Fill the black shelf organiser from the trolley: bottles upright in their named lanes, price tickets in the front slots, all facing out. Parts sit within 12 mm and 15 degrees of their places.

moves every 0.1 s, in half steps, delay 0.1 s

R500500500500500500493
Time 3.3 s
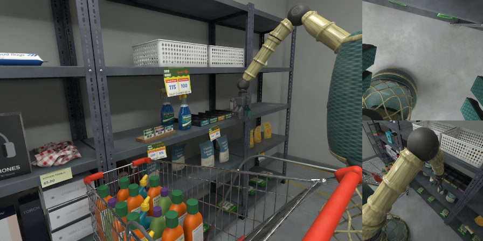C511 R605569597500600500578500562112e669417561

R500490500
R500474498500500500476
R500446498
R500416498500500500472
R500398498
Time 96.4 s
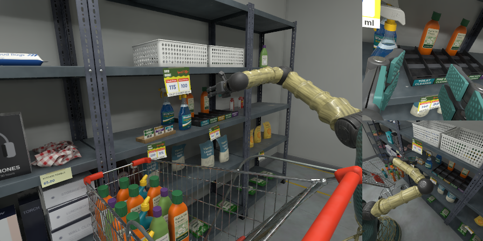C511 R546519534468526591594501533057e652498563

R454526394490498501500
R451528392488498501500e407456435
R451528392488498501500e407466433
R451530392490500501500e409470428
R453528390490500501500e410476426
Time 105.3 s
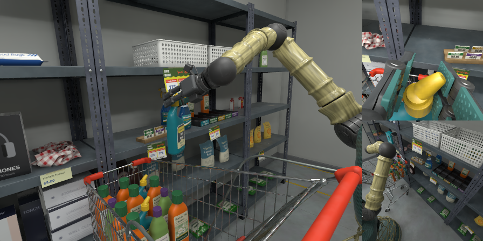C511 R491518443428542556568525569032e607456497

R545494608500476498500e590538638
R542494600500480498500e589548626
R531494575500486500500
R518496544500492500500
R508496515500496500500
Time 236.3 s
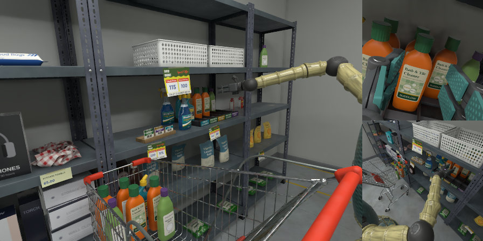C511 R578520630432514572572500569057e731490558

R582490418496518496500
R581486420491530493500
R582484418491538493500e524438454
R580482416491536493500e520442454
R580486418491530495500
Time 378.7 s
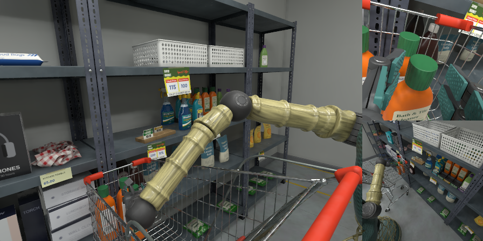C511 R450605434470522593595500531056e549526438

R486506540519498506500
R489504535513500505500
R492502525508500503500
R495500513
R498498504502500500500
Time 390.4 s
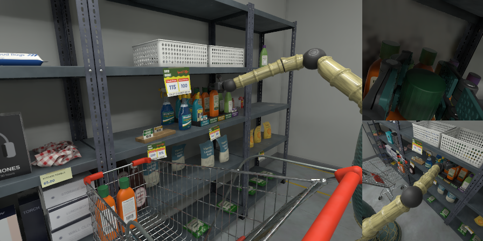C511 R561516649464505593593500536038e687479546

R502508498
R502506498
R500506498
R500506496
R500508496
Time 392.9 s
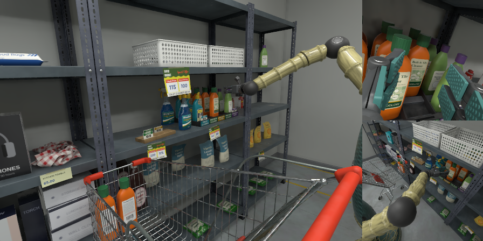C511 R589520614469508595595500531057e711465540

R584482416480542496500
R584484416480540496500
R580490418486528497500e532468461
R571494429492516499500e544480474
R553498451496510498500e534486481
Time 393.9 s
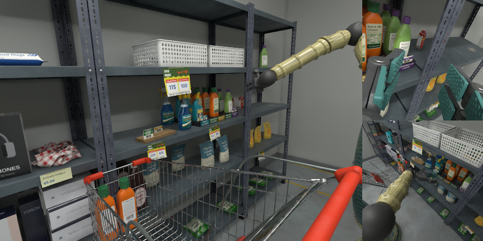C511 R618517586502524597600500498057e725451524

hold
hold
R498500500
hold
hold
hold
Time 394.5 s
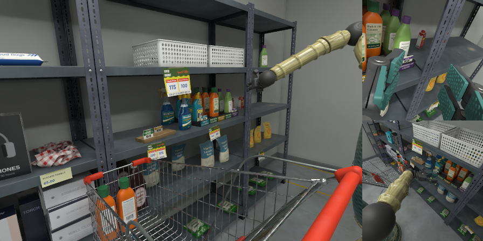C511 R617517586502524597600500498057e725451524

hold
B500500502
B500500509
B500500520
R496500498 B500500530
B500500538
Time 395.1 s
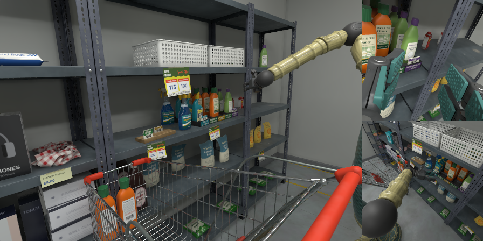C511 R609517582497524597600500502057e721451525

B500500546
R498498498 B500500554
B500500561
R498500496 B500500567
R498500496 B500500572
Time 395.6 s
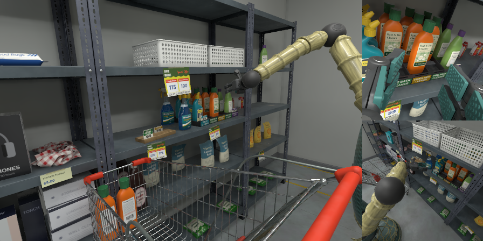C511 R573517561478524594597500522057e695451528

B500500575
B500500577
B500500579
B500500579
R500498498500498500500 B500500578
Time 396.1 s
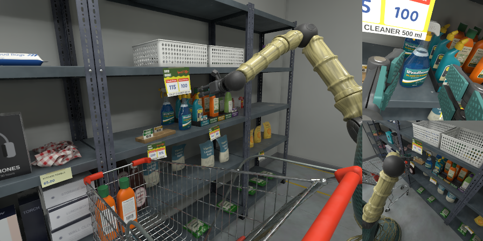C511 R529517518452524584587500550057e657451522

B500500575
B500500571
R502500500 B500500566
B500500561
B500500554
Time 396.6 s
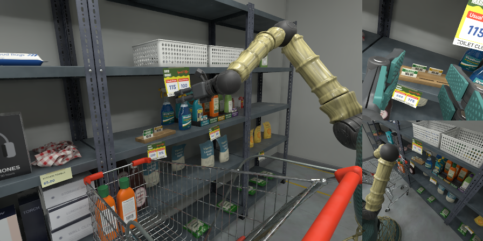C511 R501517468430525567569500572057e623451507

R502498502 B500500546
B500500538
R502498502500500500500 B500500529
R500500502 B500500519
R500500502 B500500510
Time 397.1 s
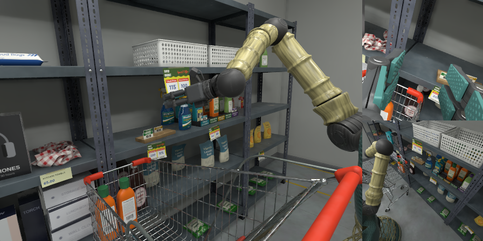C511 R493517439421525556558500582057e605451493

R502500504
hold
hold
hold
R488508503495502492500
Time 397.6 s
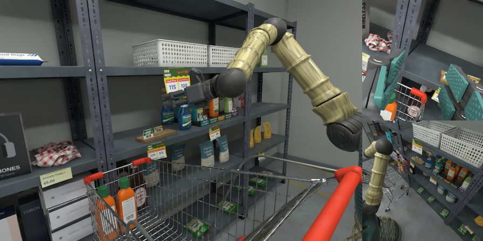C511 R492517437420524555557500582057e604451492

R475520508489504485500
R451540515479506474500
R432554521472508462500e450546523
R422560524468508457500e438558524
R420564524464510455500e434564520
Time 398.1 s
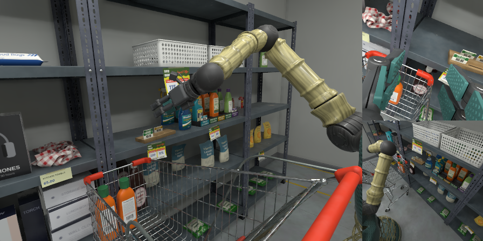C511 R480526441433552553562500579057e596458495

R420564524462510455500e429568515
R418562522462510455500e427574509
R418562522460510458500e424580499
R420564524460510460500e423586493
R422570526462508463500e422592485
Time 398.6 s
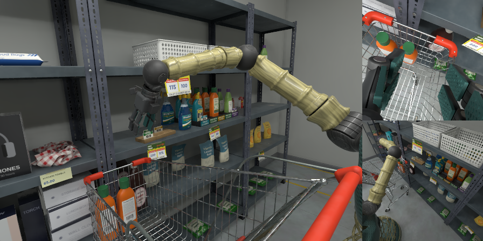C511 R457544447469590531570500572057e576477497

R424580525463508465500e423590469
R430594525467508471500e432582458
R438602526476506478500e438586462
R454606525485504487500e450584479
R466606525491502495500e465574493
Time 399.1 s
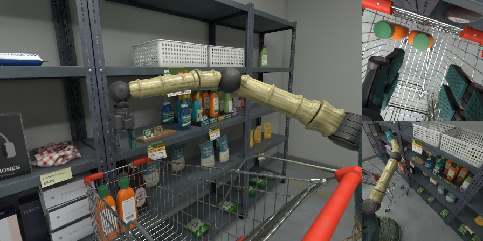C511 R438569455498600503574499567057e555502488

R480582518496502498500
R491550507
R498520500
hold
hold
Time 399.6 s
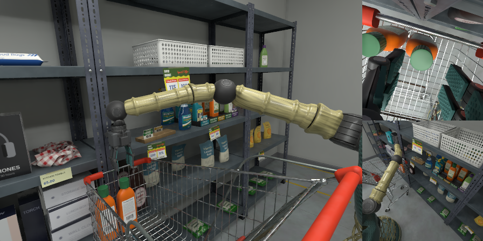C511 R434585458500600500575500566057e549515487

R500498500
R500500500
R500514500
R498530498
R498542498
R498548498
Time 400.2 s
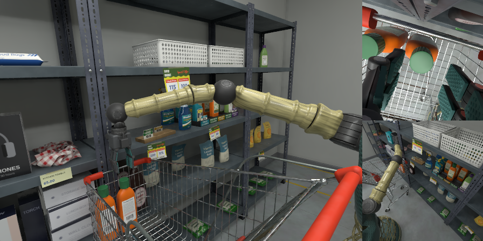C511 R433589458500600500575500566057e549516487

R500548500
R502544500e495522507
R502542498e495522507
R502544500e494522505
R500540498
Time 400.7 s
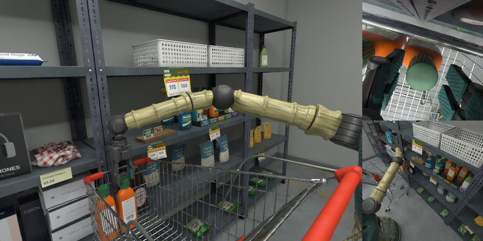C511 R433602458500600500575500566057e547522487

R500532498
R502518498
hold
R502498500
R500498500500500500460
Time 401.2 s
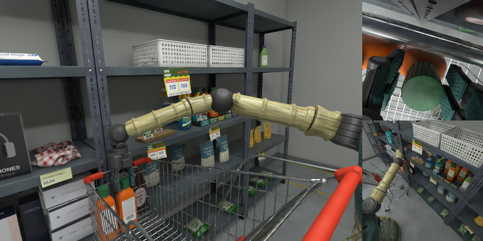C511 R433609458500600500575500566057e546525487

R500498500500500500460
R500498500500500500460
R502498500500500500490
R502498498500500500490
R502498498500500500490
hold
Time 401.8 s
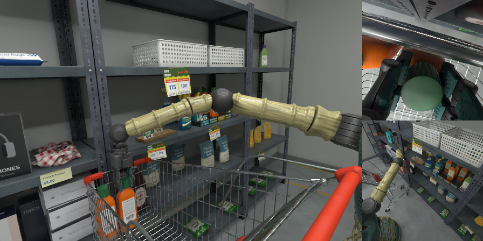C511 R433609458500600500575500566038e547525487

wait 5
R502498498
R502498496
hold
R500498498
hold
R502496496500498500500
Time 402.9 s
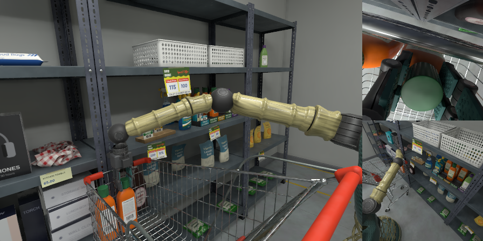C511 R433609458500600500575500566038e546525487

R513490489500494500500
R527480483500490500500
R536470480500480500500
R540462478500466500500
R531472483498446498500e515488529
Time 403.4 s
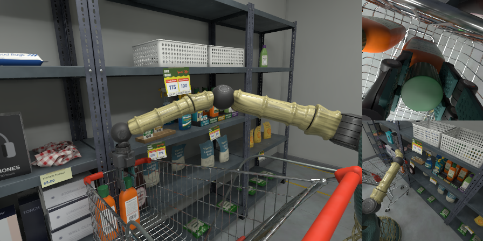C511 R436607456500600501571500571038e549520490

R519486490498426498500e508506525
R512498495500412498500e504512516
R509498493500404500500e503510514
R507494493500402500500e501512512
R504492498500404500500e499516510
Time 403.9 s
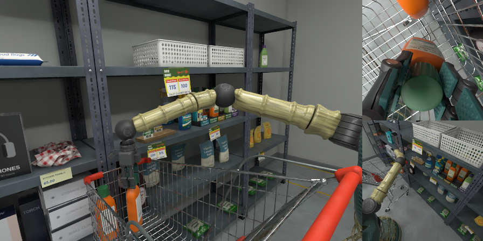C511 R443604452500600500513500599038e552520496

R500494500500404500500e499514508
R500496500500402500500
R502494498498402500500
R502494498500404500500e499518508
R502494498500404500500
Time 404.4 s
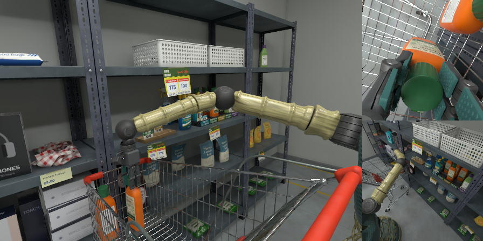C511 R443604452500600500427500569038e552523499

R502498498500402500500
R502494498500402500500e499512506
R502494498500406500500
R502500500500418500500
R502508500500436500500
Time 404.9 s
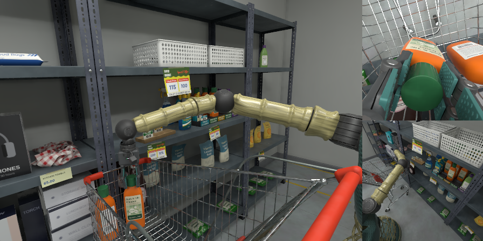C511 R443603452500600500404500474038e551528501

R502516498500452500500e499522506
R502522498500464500500e496524504
R500516500500480500500e498510500
hold
R502496498
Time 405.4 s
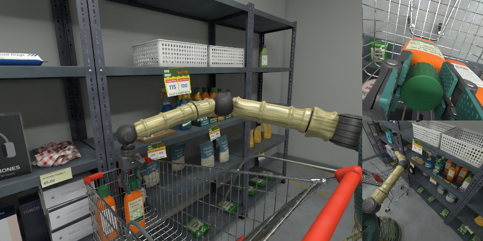C511 R443609452500600500423500436038e551532501

R502500498500500500510
R502500500500500500505
hold
hold
R502498498500500500512
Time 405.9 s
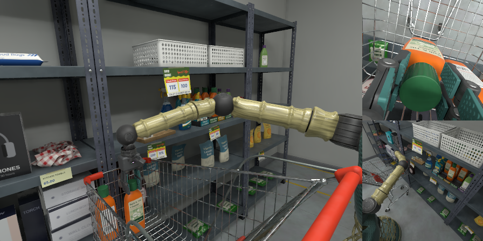C511 R443609452500600500423500436043e551532501

hold
hold
hold
hold
hold
R500482500
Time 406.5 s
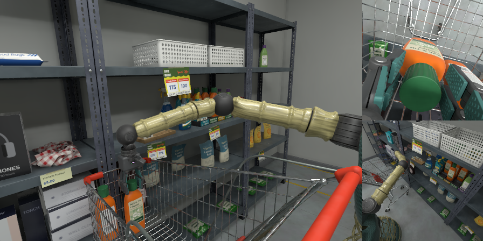C511 R443609452500600500423500436055e551532501

R500462498500502500500
R502446496498514498500
R504444496496530496500
R502462496492554497500e504488504
R501484494489572495500e505500508
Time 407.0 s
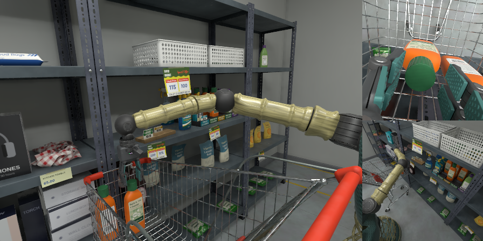C511 R443598451501600497414500450055e552527501

R501496492487570495500e505502512
R501496492490562497500e507498513
R503494492490558499500e512496519
R503494492490558501500e514494523
R502494496490556503500
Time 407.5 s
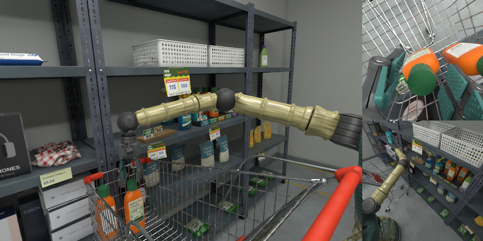C511 R444596449499599486401500510055e554526504

R502496496490556503500
R501496494490558505500
R501494494490558505500e518486524
R501494494493556507500
R501494494493556507500e518482518
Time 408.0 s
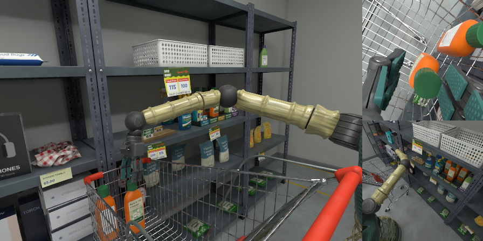C511 R444595448487597481418500557055e559523511

R501496494493558507500
R502494496495558509500
R501494494495558511500e512470503
R501494494497558510500
R502494496497558510500e505466487
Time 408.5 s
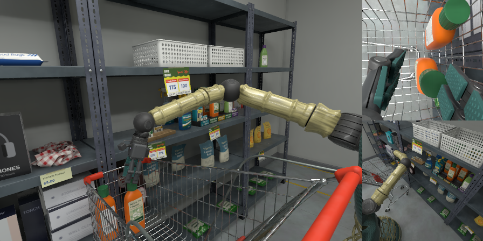C511 R444594447468594488465500594055e563516514

R502494496499558510500
R502494496499556510500
R501494494501556510500e494464462
R502494496503558510500
R502496496505558510500e487466447
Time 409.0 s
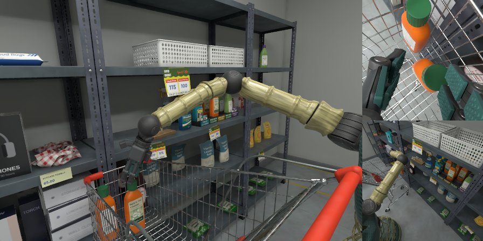C511 R444593446458590508519500598055e563505507

R503498494508556515500
R503504492510554519500
R503510490517548527500e478474420
R505516487525544530500e473482406
R505520487531542529500e467492391
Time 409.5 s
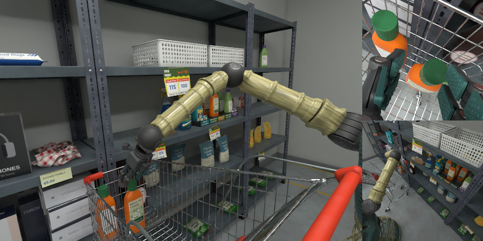C511 R445595444453579539564500577055e558496489

R505518487533540529500e464504381
R507520487535540527500e462522375
R507520487537540525500e460540373
R507522487538538520500e460556377
R507520485536536517500e465566389
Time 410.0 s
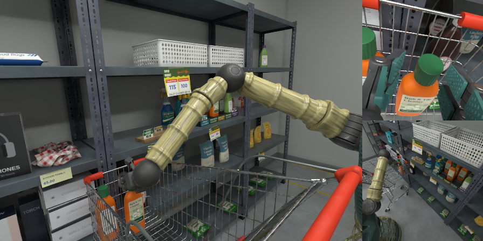C511 R446600441459549577588501547055e549500458

R507514485527528509500e476558418
R505508489518518504500e485542449
R504504498510508503500
hold
hold
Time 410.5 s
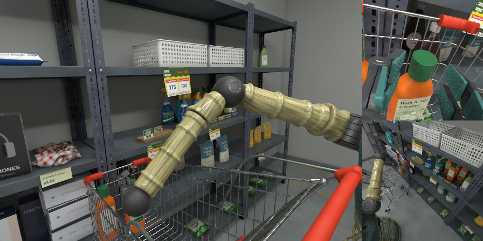C511 R447603439471531591595500530055e543512439

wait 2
R500500502
R500500504
hold
R500500500
hold
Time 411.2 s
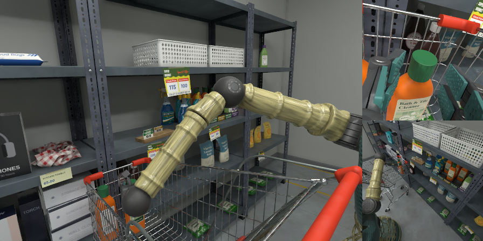C511 R447603440471531591595500530055e543512439

hold
R497504510506500501500
R492508523513500505500
R487514535519500506500
R486514544525500508500
R486512546523500508500e491534493
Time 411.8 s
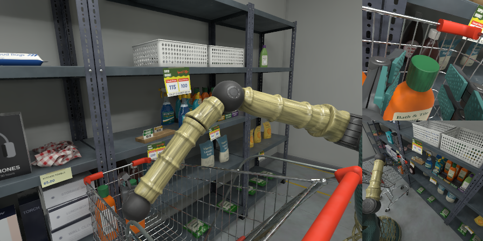C511 R445606446471519594595500530055e542516437

R488508539517500506500e492528501
R489502533512500503500e494520503
R492500525510500501500
R497500514
hold
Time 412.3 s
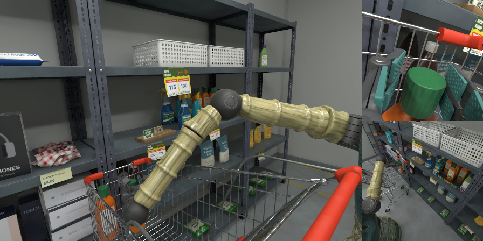C511 R442607455470506595596500530055e540523436

hold
R500500500500500502460
R500500500500500502460
R500500500500500500460
R500498498500500500461
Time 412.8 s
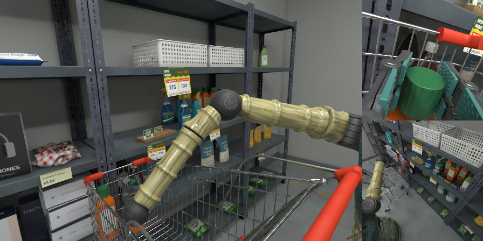C511 R442608456470505595595500530039e540523436

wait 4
R502498498
hold
R500498500
hold
hold
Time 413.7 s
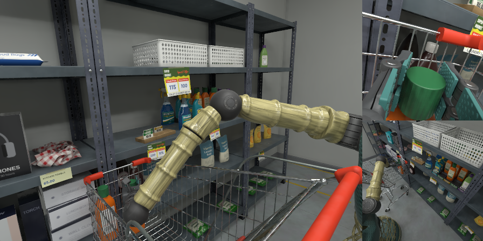C511 R442608456470505595596500530039e540523436

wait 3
R502482500
R502464500
R502438498e513456509
R502416498e517444512
R500396500e523432514
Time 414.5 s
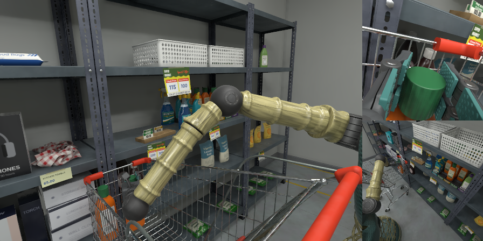C511 R442603456470505595595500530039e541518437

R502382500e527424513
R502374498e531422511
R502376500e533428511
R502378500e533432511
R500376500e535436509
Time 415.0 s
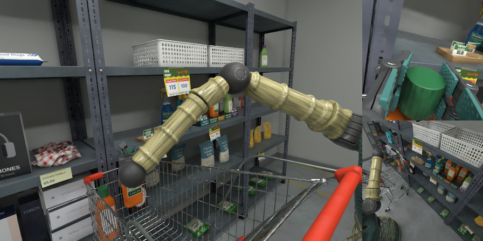C511 R442570455470505595595500530039e549498440

R500374500500500500500e535438507
R502378498e535444507
R502376498e535446505
R504378498e537448505
R513380491500492500500e547436512
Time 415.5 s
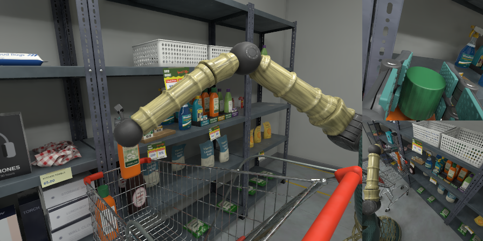C511 R442536456470506595595500530039e559481443

R526388481500480500500e564422522
R549414467500464502500e586406538
R568446455500452502500e600402553
R575472447500446500500e602414560
R575488447500446498500e595430569
